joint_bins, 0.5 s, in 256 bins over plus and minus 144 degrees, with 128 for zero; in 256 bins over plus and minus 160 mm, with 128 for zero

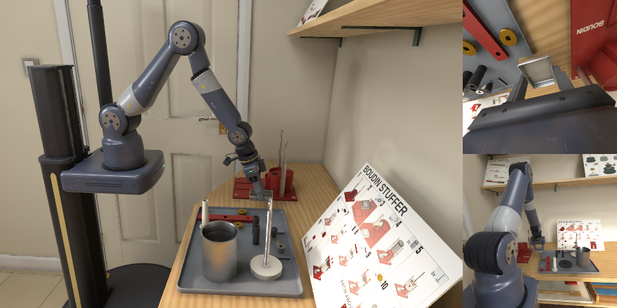R joints 8 49 95 6 16 -10, 562 -63 75, 35 -2 -94, 5 100 -1, 55. Torso joints 555. Base. Camera 506 -1006 546, -5 94 -33, 100 6 2

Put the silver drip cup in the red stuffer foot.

112 124 134 108 127 161 104 128 128 128 128
